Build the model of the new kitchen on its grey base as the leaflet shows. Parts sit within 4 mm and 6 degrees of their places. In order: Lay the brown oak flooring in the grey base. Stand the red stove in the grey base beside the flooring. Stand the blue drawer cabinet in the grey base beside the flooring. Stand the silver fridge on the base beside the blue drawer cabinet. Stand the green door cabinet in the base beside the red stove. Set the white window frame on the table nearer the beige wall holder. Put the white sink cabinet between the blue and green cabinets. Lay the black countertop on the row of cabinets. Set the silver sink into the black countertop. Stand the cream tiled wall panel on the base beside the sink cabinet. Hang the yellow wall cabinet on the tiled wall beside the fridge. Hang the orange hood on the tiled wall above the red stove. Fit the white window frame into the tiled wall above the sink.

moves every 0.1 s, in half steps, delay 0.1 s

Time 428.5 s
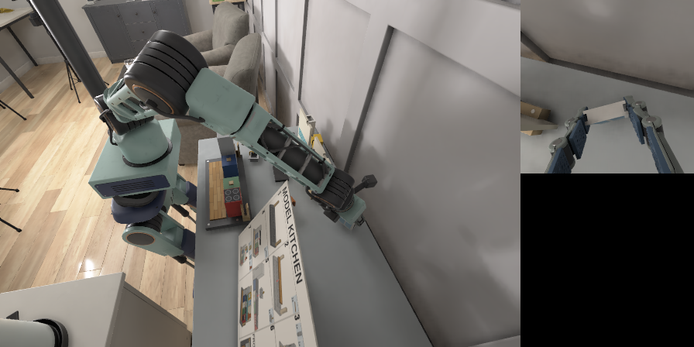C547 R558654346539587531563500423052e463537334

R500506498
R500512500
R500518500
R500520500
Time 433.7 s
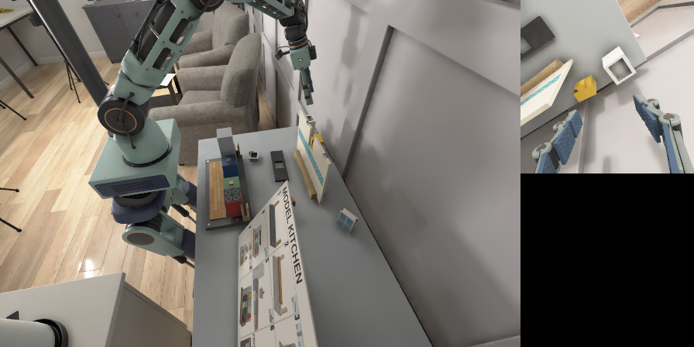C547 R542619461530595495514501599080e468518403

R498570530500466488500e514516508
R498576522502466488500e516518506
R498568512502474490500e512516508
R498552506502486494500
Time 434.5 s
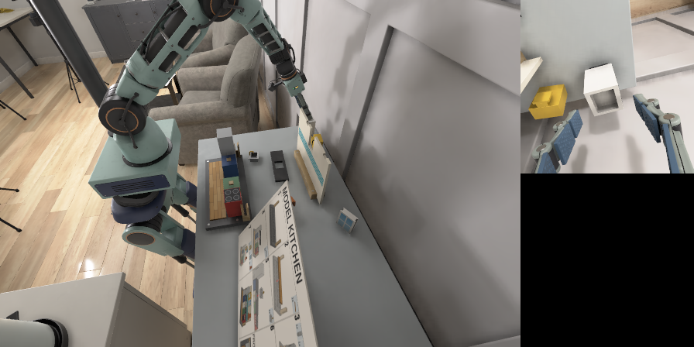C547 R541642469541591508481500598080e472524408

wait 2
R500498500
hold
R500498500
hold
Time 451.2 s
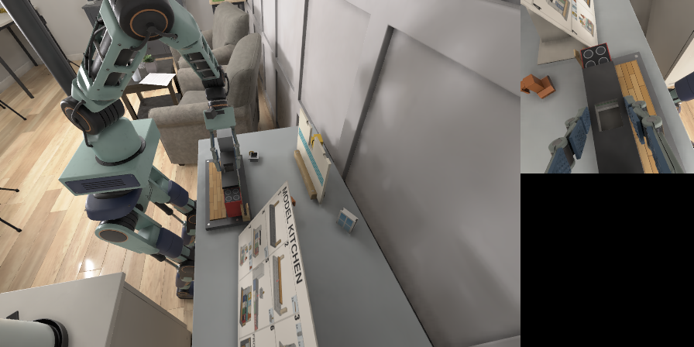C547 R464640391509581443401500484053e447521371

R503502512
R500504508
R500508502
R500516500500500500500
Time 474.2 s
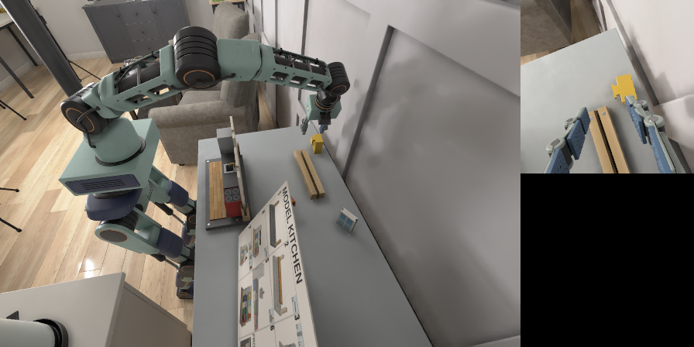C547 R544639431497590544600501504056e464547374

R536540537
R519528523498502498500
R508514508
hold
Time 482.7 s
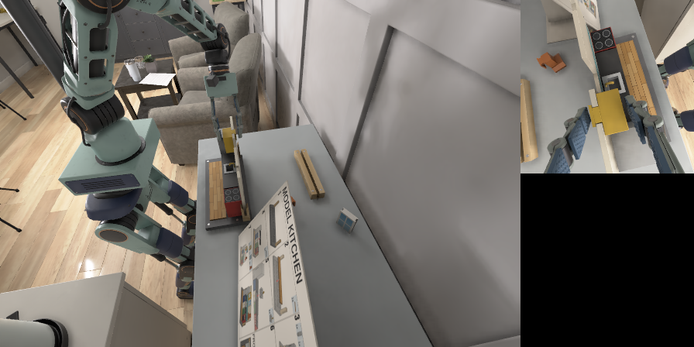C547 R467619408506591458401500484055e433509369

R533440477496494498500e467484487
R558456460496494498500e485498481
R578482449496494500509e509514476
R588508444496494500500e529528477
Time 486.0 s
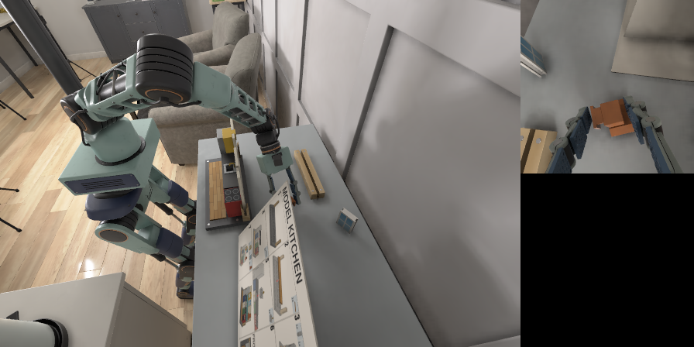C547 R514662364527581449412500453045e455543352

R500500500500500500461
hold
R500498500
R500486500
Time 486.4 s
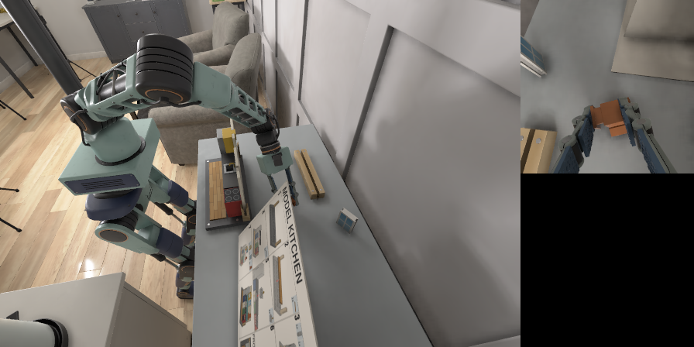C547 R514662364527581449412500453036e455543352

R500468500
R498438500500504500500e476462499
R498414500500508500500e466448501
R494400500500510502500e462440506
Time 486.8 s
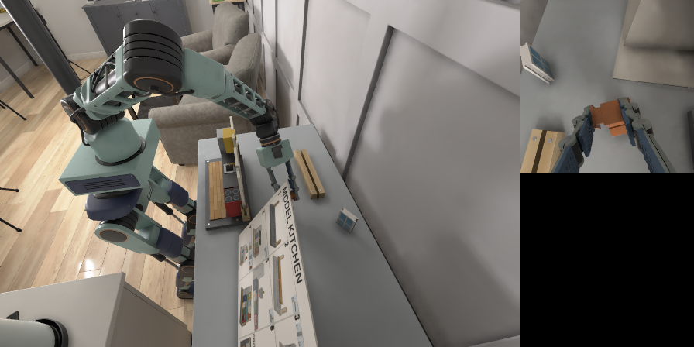C547 R514652364527582449411501455036e452538352

R490396500500512502500e458440508
R488396499498512500500e456442510
R482398499498512500500e454444512
R474398499500512500500e448444512
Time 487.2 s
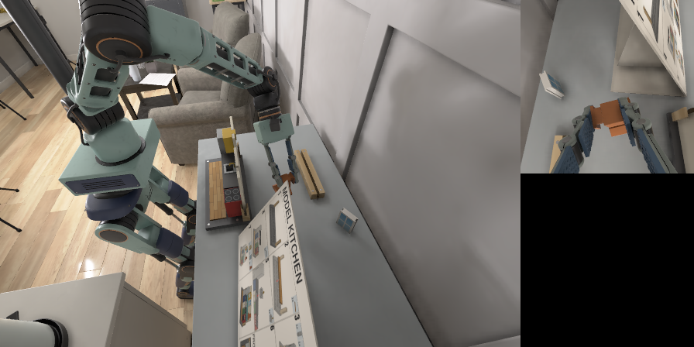C547 R511629364522582447407500462036e442524353

R466400497500512500500e443444514
R452406498498512502500e439444517
R440418501498512502500e433446519
R424434499500514500500e425446523
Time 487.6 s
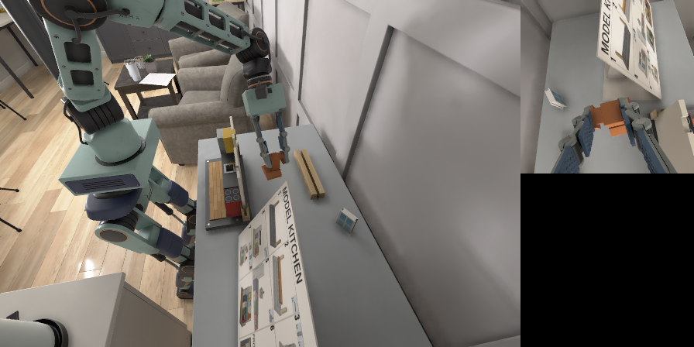C547 R502608364517582445404500471036e429511356

R410450498500514500500e415446530
R400476498498514502500e417452533
R400502498498514502500e427462537
R420536497500512502500e465482521
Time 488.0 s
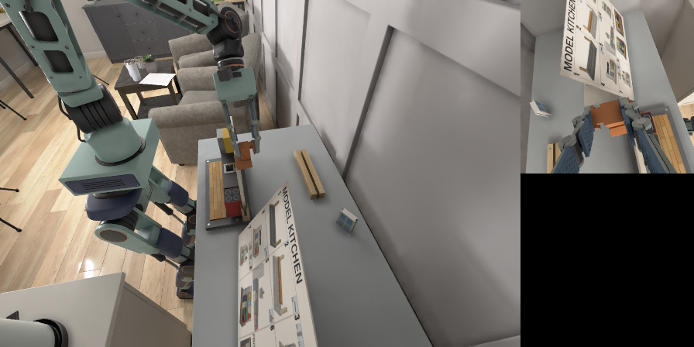C547 R482599364513581443402501480036e411500363

R446562498500508502500e506502498
R474560499502504502500e527512485
R492540500e527514483
R498520500e516508489
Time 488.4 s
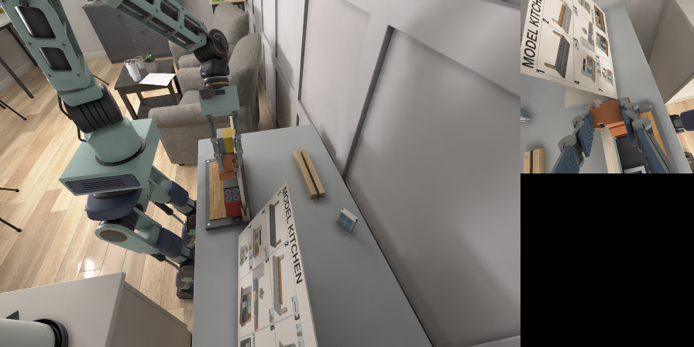C547 R472610364509582443401500485036e409498364

R500506500500500500500
hold
hold
R508504500
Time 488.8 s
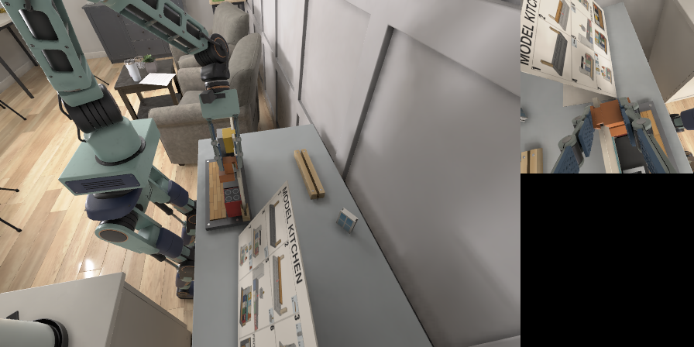C547 R472611364509582443401500485036e411499363

R514508499
R512512499
R504514502
R500518502
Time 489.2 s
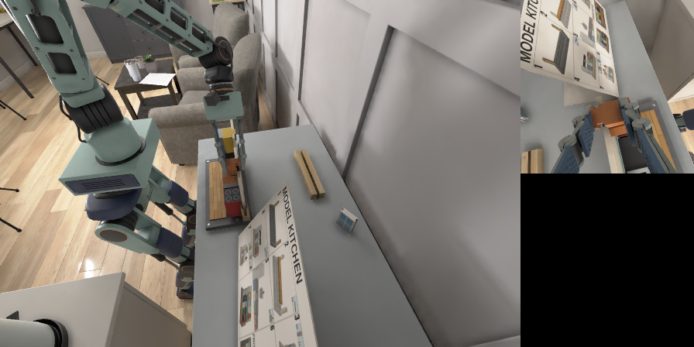C547 R475613364509582443401500485036e414501362

R500520500
R500520500
R498520500
R498518500
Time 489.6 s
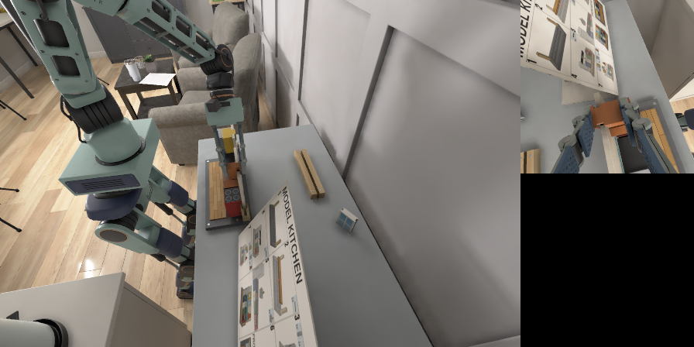C547 R474618364509582443401500485036e417503361

R500514498
hold
R500502500
hold
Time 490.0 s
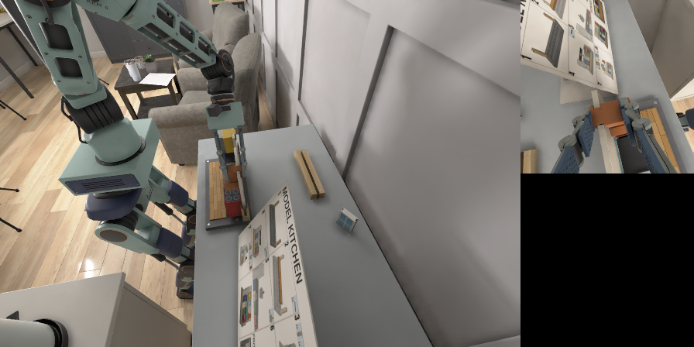C547 R474620364509582443401500485036e420504360

hold
R500502500
R500504500500500500514
R500504500
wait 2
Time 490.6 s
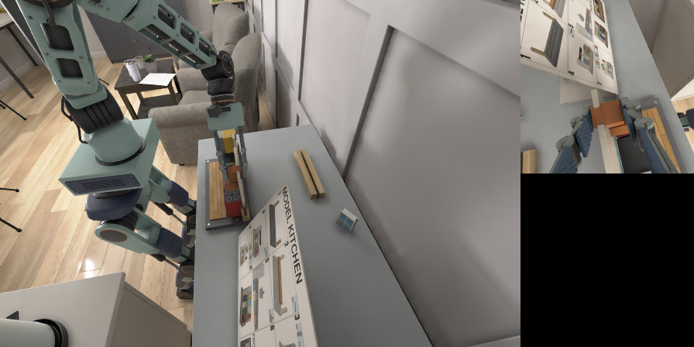C547 R474621364509582443401500485045e420505360

R498498502
R498486504
R502472508e482490505
R514450505500498500500e472486507
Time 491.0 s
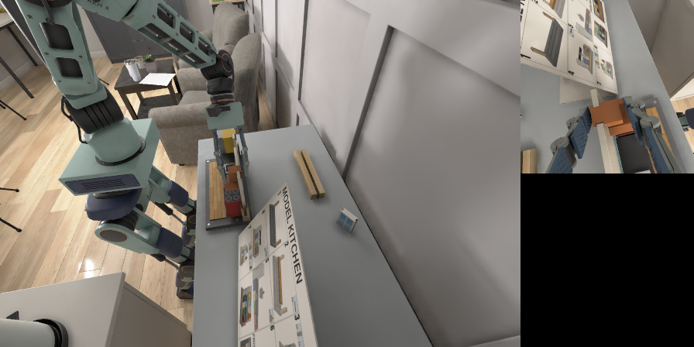C547 R474620365509582443401500485050e419504360

R532436501498494500500e470484509
R562450493498488500500
R588472488498482500500
R602494490498478500500
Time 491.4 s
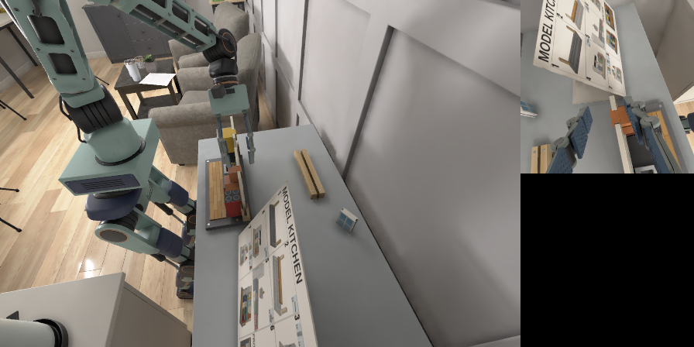C547 R481608365512581443402500480050e415502361

R602504498498478498493e557538478
R600514500498480498500e563546479
R600524496498484498500e563548485
R596534494498486498500e564552489
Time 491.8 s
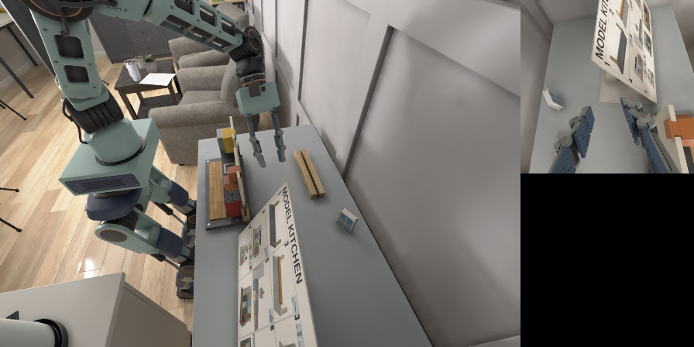C547 R501608363519581444406499467043e427510357

R592542490498488496500e562554489
R589552484500490496500e558556492
R583558480500490496500e552558492
R579560477498486498500e546558490
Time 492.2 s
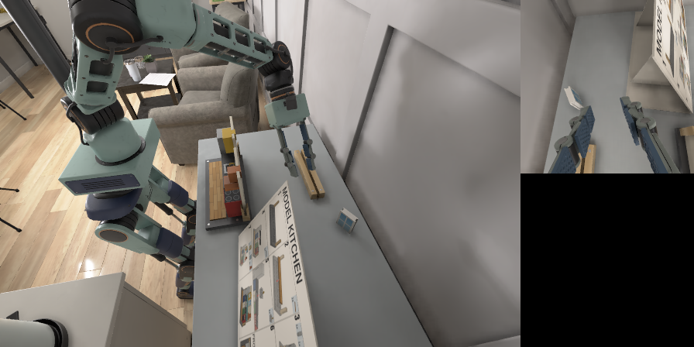C547 R524617361525580445409499458043e441522355

R577564475498484498500e544560492
R577566479500484496500e538560492
R573566481500482496500e534560493
R569562481498478496500e530556493
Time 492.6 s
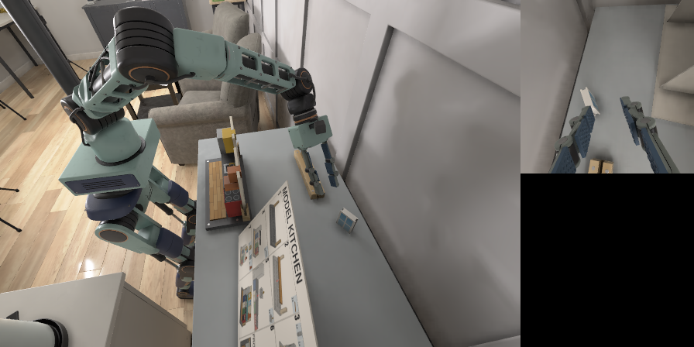C547 R541631355530579447414499449043e451536353

R561558481498478496500
R543546484500484496500
R526530491
R510514496500496498500
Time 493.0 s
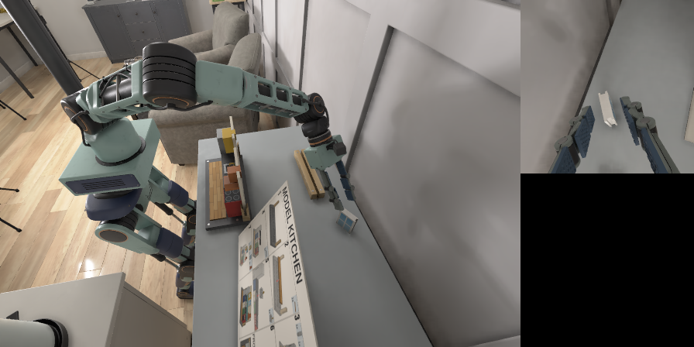C547 R553643351538578451422499438043e457547352

hold
hold
hold
R506512496
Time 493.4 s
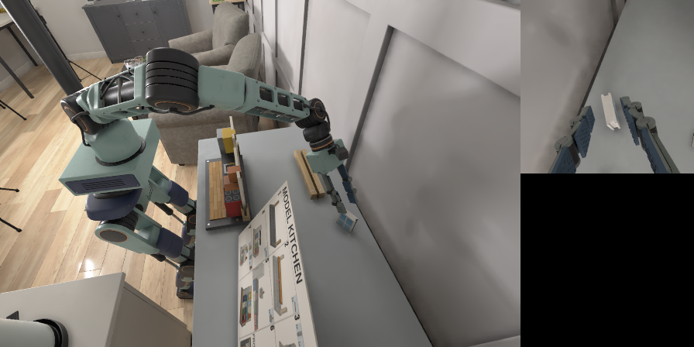C547 R555645350540578451423500437043e457548352

R510526490500502500500
R513546485
R513558483e514546495
R509548486
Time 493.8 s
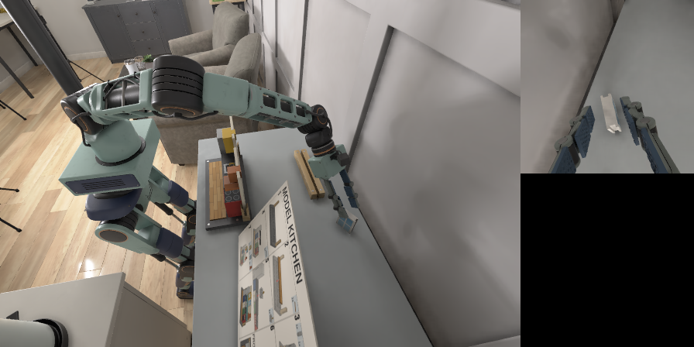C547 R557650348539578451422500437043e459552352

R506530492
R504512498
hold
hold
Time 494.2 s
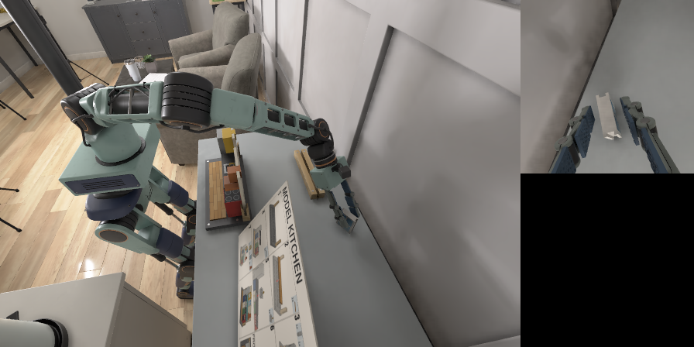C547 R558658346539578451422500437043e461558352

R500500500500500500460
R500500500500500500460
R500500500500500500460
hold
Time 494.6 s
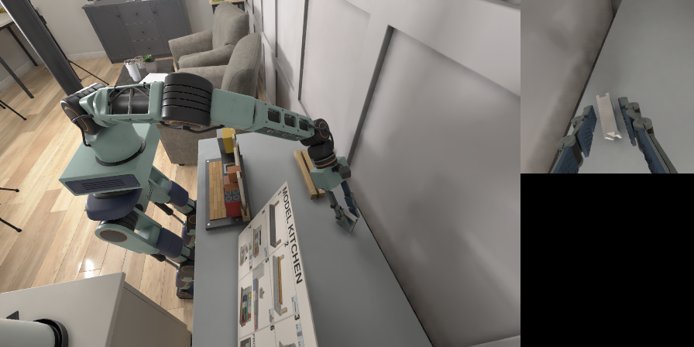C547 R558658346539578451422500437032e461558352

hold
hold
R498498500
R498486500
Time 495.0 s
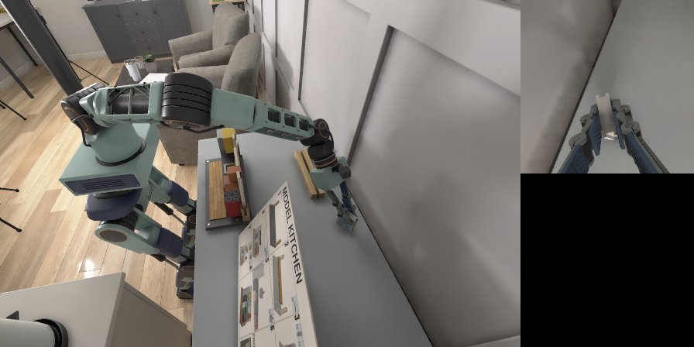C547 R558658346539578451422500437016e461558352

R500468500
R498440500500504500500
R494416502500506500500e484454499
R486404509500510500500e480450501
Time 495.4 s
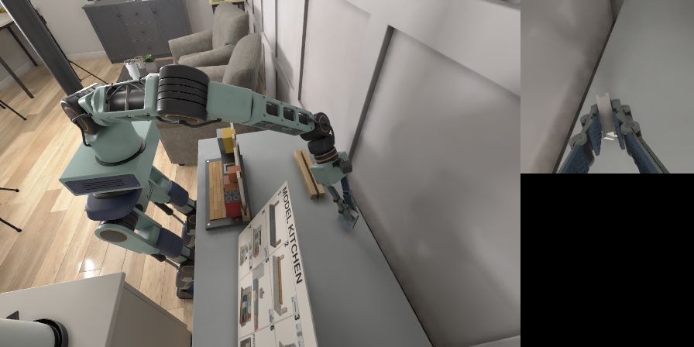C547 R558651346539578451422500438016e459553352

R478402511500512502500e478446507
R469406517500512502500e476442511
R459408522500514500500e473440513
R447418528500514500500e469440513
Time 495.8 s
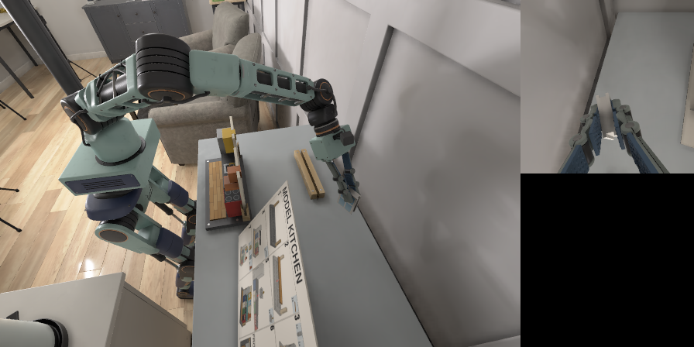C547 R553629349535578448417500444016e454541353

R435426535500514502500e467440515
R428436539500514502500e465442515
R422446541500514502500e465446517
R418456543500514502500e465450519
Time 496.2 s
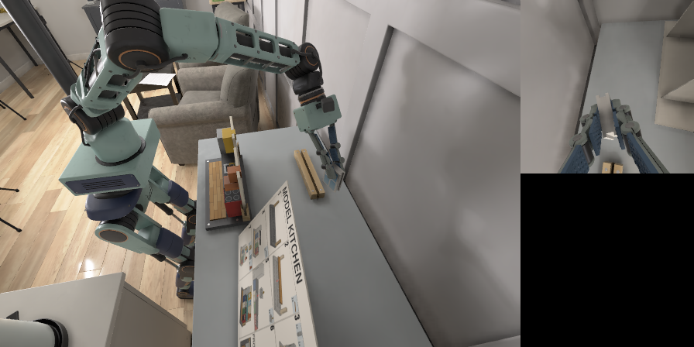C547 R540613356530578445412501453016e446527356

R414464546500516502500e465454519
R412472548500516502500e467458521
R412476550500514502500e467460523
R410482550500514502500e469464525
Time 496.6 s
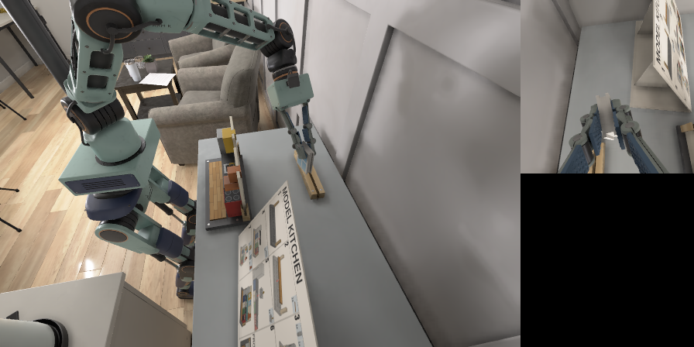C547 R521604366524578442407501462016e438516360

R408486550500514502500e469468525
R408488550500514502500e471470525
R408492550500516502500
R408494550500516502500
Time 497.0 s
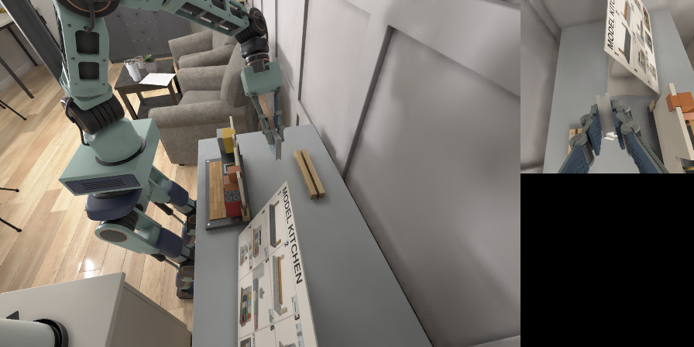C547 R504601376519578440405501470016e430508365

R408496550500514502500
R410498548500514502500e475480525
R420500543502512502500e481486521
R441500532502508502500e487490517
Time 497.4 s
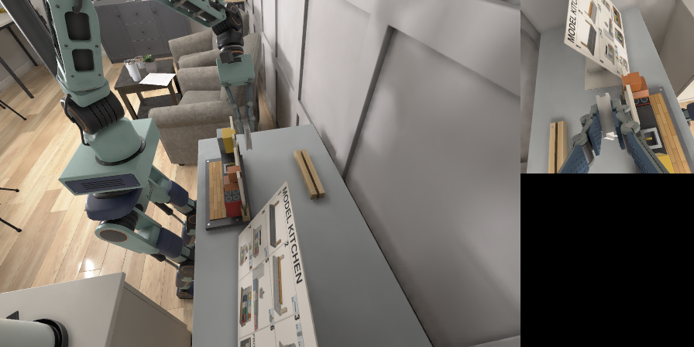C547 R481599388513578438402501481016e423502372

R463500522
R482502511
hold
hold
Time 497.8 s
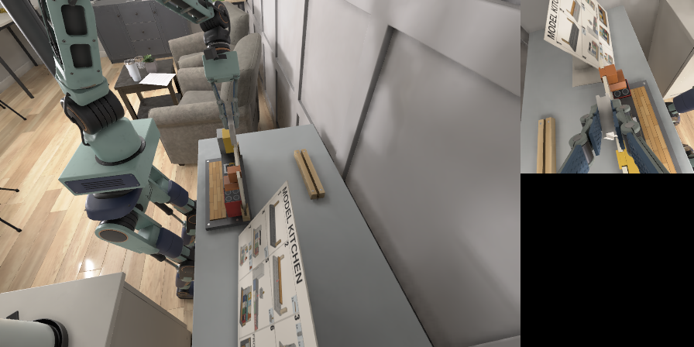C547 R472599393510578438401500484016e421500375

R500504500500502498500
R498506498
R498510498500500498500
R500512498
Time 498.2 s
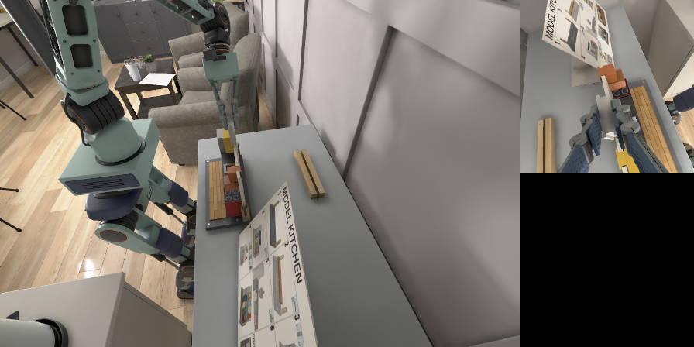C547 R472600393510578438401501485016e421501375

R500516500
R500518502
R500512502
hold
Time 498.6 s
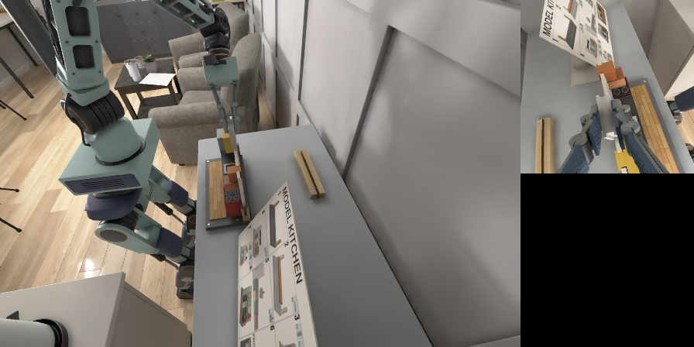C547 R472603393511578438401501485016e423501375

hold
hold
hold
R500530500
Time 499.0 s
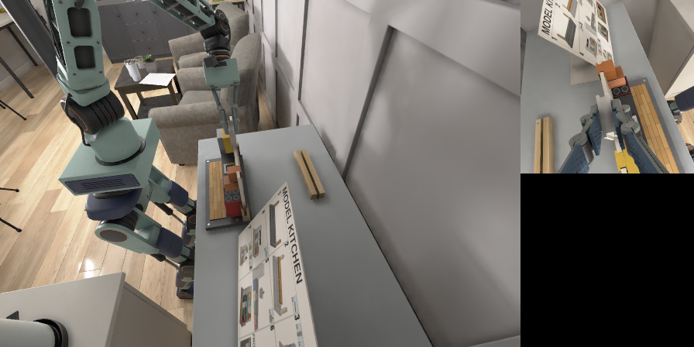C547 R472604393511578438401501485016e423502375

R500558500
R502566500e550532496
R502560500e546532494
R500546500
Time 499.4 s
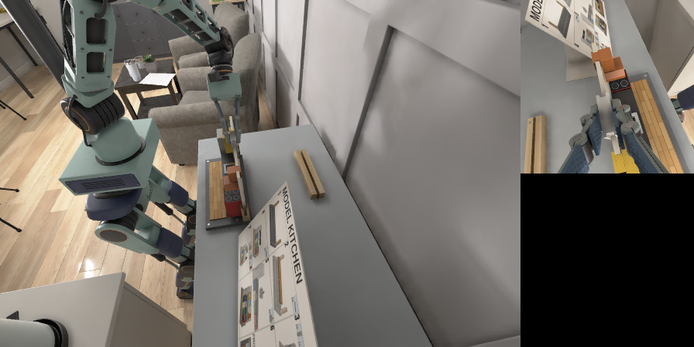C547 R472614393510578438401501485016e431506375

R500530500
R500514500
R500504500
hold
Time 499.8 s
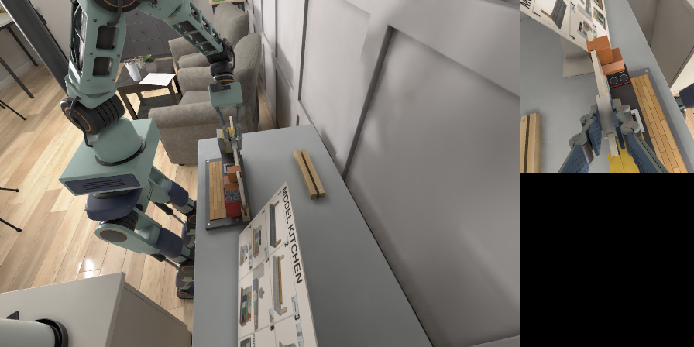C547 R472621393511578438401501485016e436510375

hold
R500502500502500500513
hold
hold
hold
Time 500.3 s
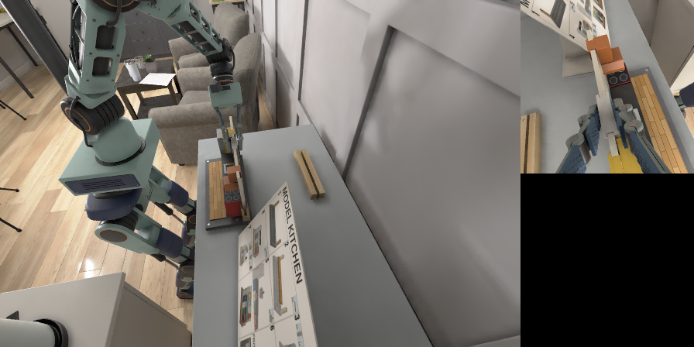C547 R472621393511578439401502485027e436510375

hold
hold
R500492502
R500480506
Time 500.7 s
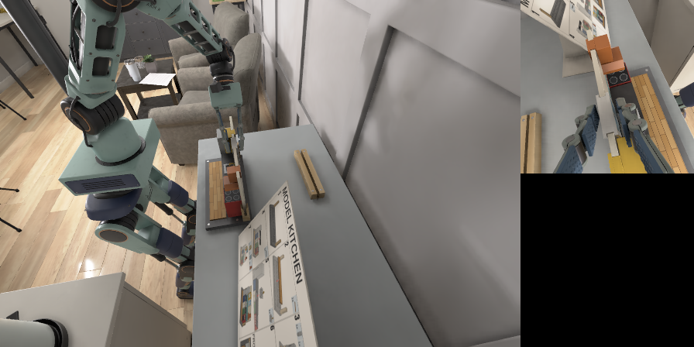C547 R472621393511578439401502485029e436510375

R497460514
R495436524e468476509
R493418534498500500540e462474512
R494414538498500500540
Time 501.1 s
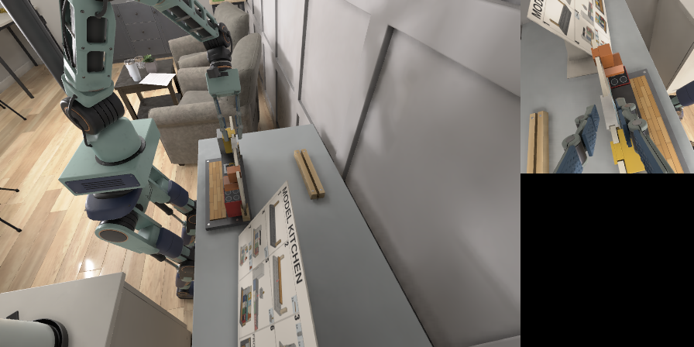C547 R472610397511578439401502485029e431506376

R494416538500500502540
R494418536500500502540
R495434528498500500531
R497456520
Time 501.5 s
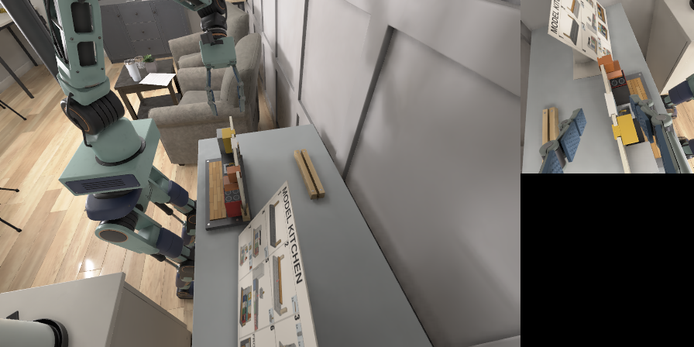C547 R470594404510579439401501485068e422500380

R498478510
R500490502
R500498500e506502496
hold
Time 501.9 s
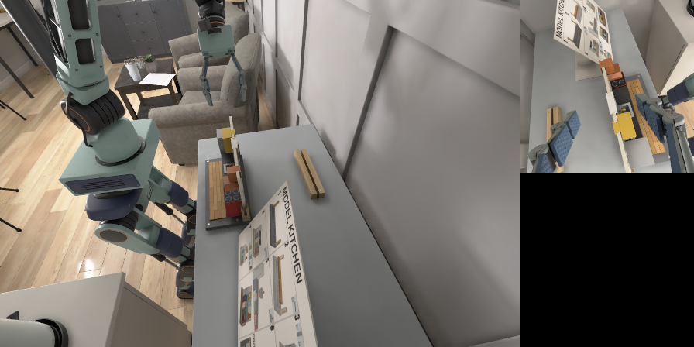C547 R470587407511578438401501485085e419499381

hold
hold
hold
hold
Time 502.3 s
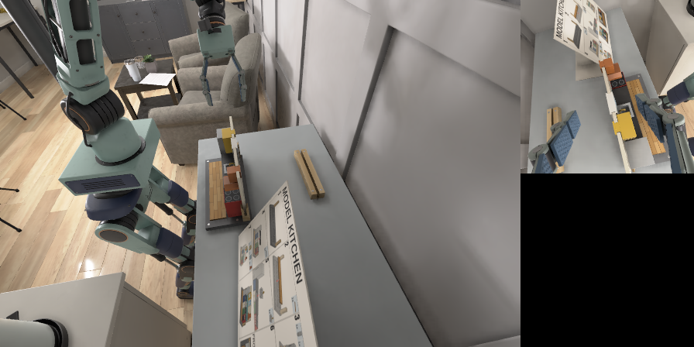C547 R470587407511578438401501485085e420499381

hold
hold
hold
hold
